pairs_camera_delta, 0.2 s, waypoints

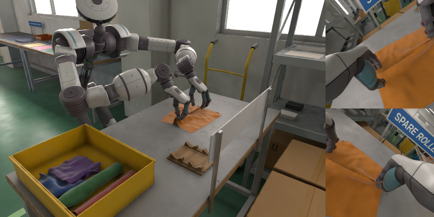R 95 41 1261, -1 91 42, 81 25 -53, 0, tips 20 48 153, 27 65 155, 6 62 153. L 215 -24 1439, -1 91 42, -81 -25 53, 43, tips 22 -27 152, 30 -89 154, 6 -92 154. Base. Camera 1465, 1 -91 -42

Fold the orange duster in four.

R: thumb thumb_x=+5 thumb_y=+30 thumb_z=-12 index index_x=+2 index_y=-22 index_z=-10 middle middle_x=+0 middle_y=-7 middle_z=-4 | L: position x=+0 y=+0 z=+0 grip=+4 thumb thumb_x=+0 thumb_y=+3 thumb_z=+1 index index_x=+0 index_y=-2 index_z=+0 middle middle_x=+0 middle_y=+0 middle_z=+0 | base forward=+0 left=+0 turn_left=+0.0
